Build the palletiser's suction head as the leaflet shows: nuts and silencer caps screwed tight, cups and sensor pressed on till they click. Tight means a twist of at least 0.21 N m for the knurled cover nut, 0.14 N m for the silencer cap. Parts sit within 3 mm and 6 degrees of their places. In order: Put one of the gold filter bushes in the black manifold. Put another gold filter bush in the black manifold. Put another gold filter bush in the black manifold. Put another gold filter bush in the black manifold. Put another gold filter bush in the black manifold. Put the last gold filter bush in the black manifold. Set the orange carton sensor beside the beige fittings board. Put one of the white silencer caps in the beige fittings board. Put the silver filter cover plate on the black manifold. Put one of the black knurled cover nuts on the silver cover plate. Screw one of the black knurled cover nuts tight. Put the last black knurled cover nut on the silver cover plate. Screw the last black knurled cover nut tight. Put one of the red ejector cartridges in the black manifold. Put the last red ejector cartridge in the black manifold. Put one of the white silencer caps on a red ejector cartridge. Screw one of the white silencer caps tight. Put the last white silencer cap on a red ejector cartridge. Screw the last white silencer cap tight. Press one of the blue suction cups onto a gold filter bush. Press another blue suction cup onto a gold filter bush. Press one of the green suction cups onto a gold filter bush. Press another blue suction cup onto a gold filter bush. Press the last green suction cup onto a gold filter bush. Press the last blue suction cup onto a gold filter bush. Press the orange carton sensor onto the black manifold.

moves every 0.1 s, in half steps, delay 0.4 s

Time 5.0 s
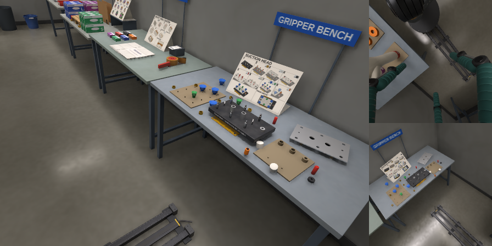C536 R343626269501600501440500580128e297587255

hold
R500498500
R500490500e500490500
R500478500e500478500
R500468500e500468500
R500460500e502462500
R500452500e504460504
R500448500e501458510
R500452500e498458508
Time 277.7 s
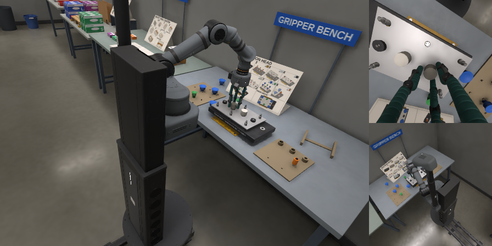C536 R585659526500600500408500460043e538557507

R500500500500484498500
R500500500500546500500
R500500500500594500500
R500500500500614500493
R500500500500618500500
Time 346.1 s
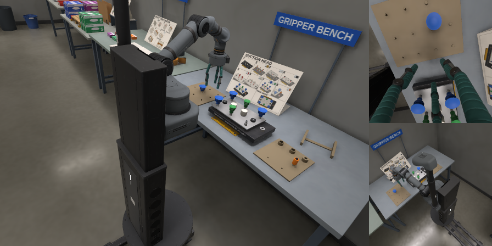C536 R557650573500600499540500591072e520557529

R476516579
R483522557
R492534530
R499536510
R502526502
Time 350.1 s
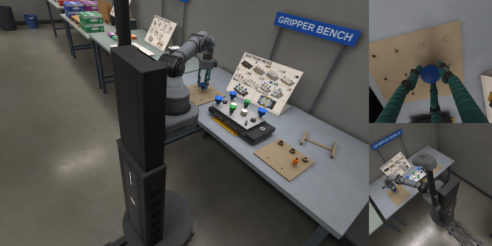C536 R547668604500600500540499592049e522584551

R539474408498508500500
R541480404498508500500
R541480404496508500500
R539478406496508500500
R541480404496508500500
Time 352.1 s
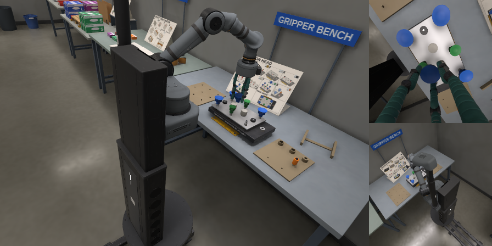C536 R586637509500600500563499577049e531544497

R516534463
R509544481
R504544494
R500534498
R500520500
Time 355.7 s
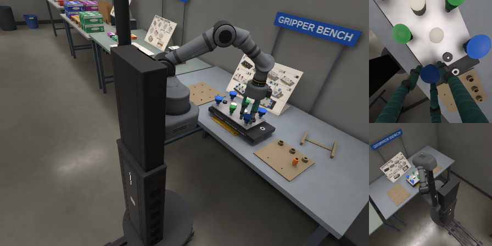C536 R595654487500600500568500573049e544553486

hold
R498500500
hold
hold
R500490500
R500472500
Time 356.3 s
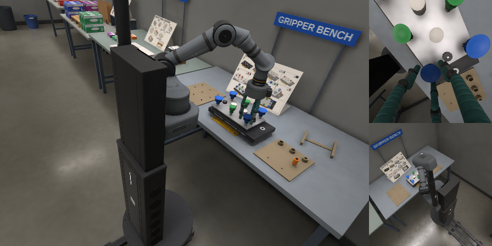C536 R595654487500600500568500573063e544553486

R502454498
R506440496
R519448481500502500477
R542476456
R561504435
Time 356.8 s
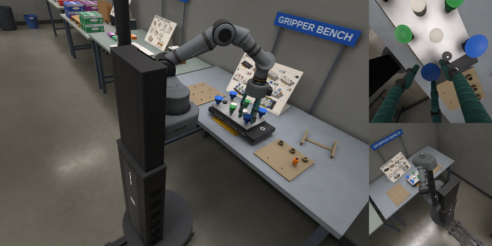C536 R595651487500600500568500573065e543551486

R570518424
R572524422
R570524422e566544458
R570524422
R570524424
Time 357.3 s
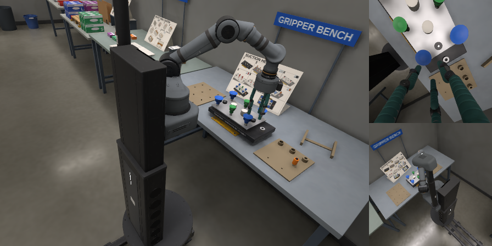C536 R603642478500600500569500573049e548549482

R572524422
R572526422
R572526422
R570524426
R561524435
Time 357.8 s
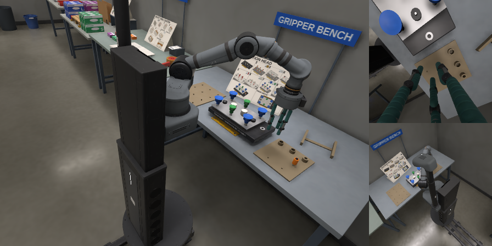C536 R623648457499600500569501572042e568560470

R545524449
R528524470
R514520491
R502516502
hold
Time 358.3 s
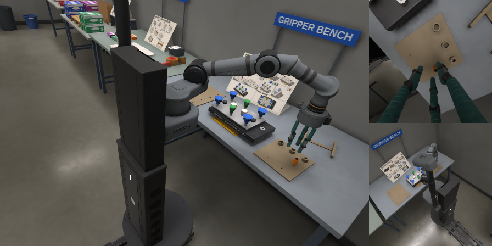C536 R641655436499600500569501572042e587571455

hold
hold
hold
hold
R502512500
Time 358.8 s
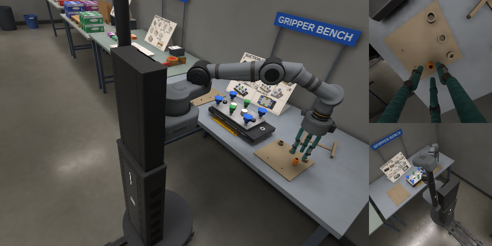C536 R645660432500600500569500572042e591575451

R502526500
R502538500
R502540500
R500536500
R500528500
R500520500
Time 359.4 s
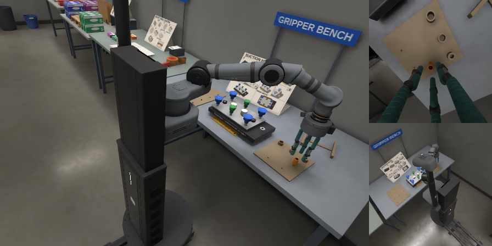C536 R645662432500600500569500572042e591577451

R500514500
hold
hold
hold
R500500500500498500473
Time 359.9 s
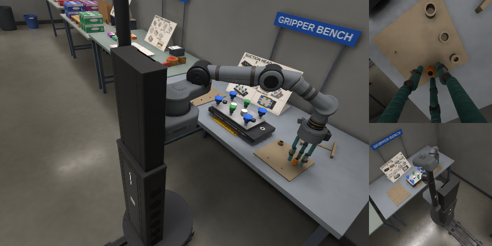C536 R645671432500600500569500572042e592582451

hold
hold
hold
hold
hold
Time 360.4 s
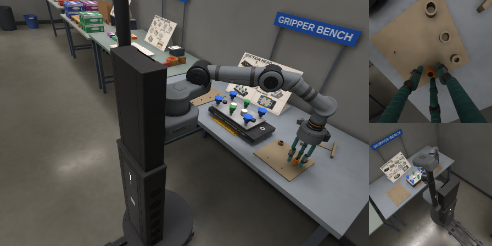C536 R645672432500600500568500573040e592582451

hold
R500500500500500500492
R500498502
R498484504500502500500
R495470510500506500500
R480466537500514500500
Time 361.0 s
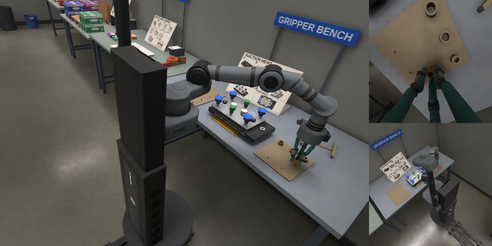C536 R645672432500600500568500573021e592582451

R465468564500524500500
R456470582500532502500
R452470585500534502500e451474561
R452470583500534502500
R452468583500534502500
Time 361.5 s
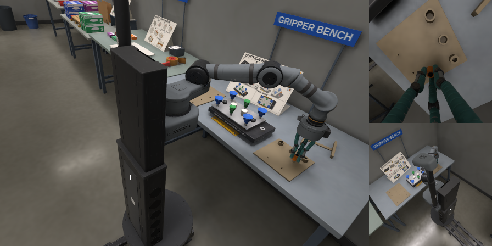C536 R644667436501600500572499569021e589578454

R454468585500532502500
R454470585500532504500
R454470583500534504500
R458472578500532502500
R465484564500524502500
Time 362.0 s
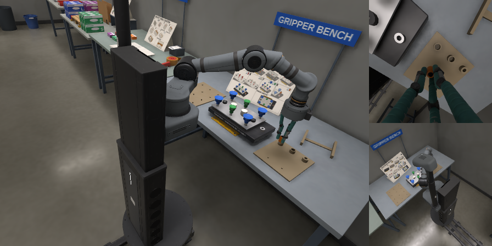C536 R631658459502600500590498543021e575569470

R474496545500518502500
R487508523
R496514508e496514502
hold
R500504500
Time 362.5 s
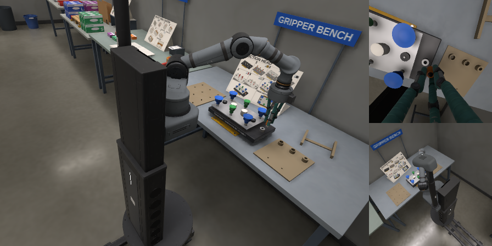C536 R620651480501600500599499516021e563562483

R500500500
hold
hold
hold
hold
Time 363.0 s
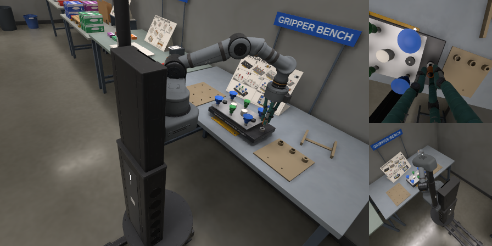C536 R618653483500600500599500512021e561564485

R500508498
R500516498
R500520498
R500518498
R500514500
R500510500
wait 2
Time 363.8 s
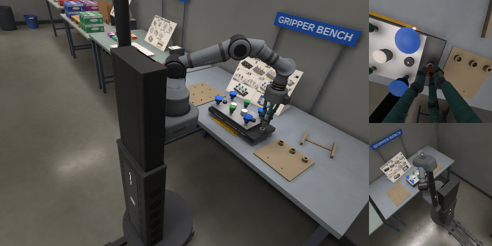C536 R618656483500600500599500512021e562565485

hold
R500506500
R500514500
R500516500
R500512500
R500506500
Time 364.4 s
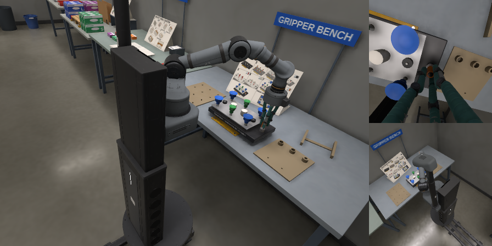C536 R618659483500600500599500512021e562566484

hold
hold
R500500498
R500498498
hold
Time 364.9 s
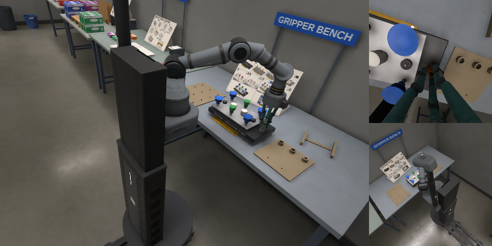C536 R618661483500600500599500512021e563568485

hold
R500498498500502500515
R500498498500502500514
R500498500500500500500
hold
hold
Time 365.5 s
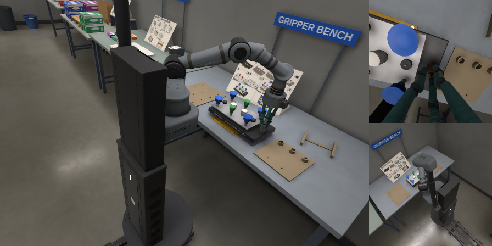C536 R618661483500600500599500512021e563568485

hold
R500490500
R500474500
R500458500
R500444500
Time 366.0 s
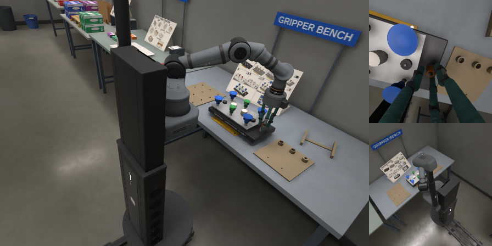C536 R618661483500600500599500512035e563568485

R496436496500502500540
R488436495500506500540
R472436492500518502540
R453434484500534502540
R441432479500544502540
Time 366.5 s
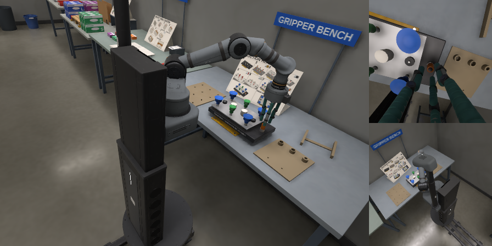C536 R618652483501600500599499512035e561563485

R435434477500546502540
R441444481500542502540
R455458484500534502540
R469470490498522504540
R480482493498514504535
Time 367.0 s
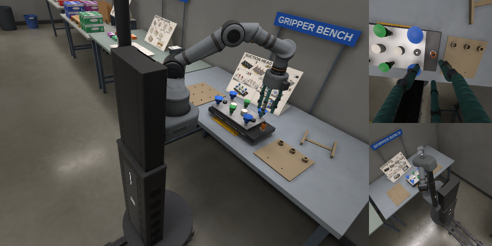C536 R608634479501600500599499488066e550550483

R490492497500508502500e492504496
R496496498e496504498
hold
hold
hold
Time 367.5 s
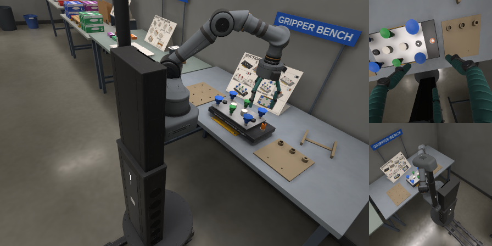C536 R597623476500600500592500462111e539542482

hold
hold
hold
hold
hold
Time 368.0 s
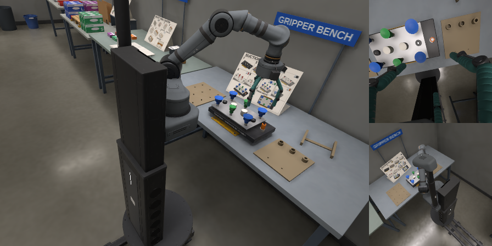C536 R597623476500600500592500461128e539542481

hold
hold
hold
hold
hold
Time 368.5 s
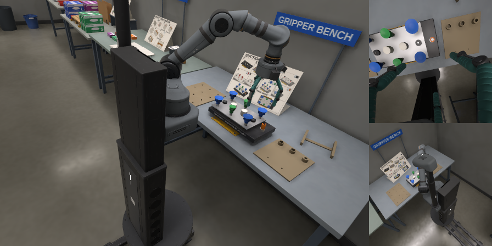C536 R597622476500600500592500461128e539542481

hold
hold
hold
hold
hold
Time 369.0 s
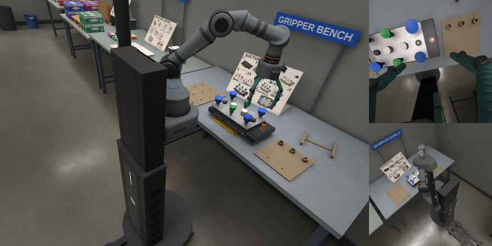C536 R597622476500600500592500461128e539542481

done
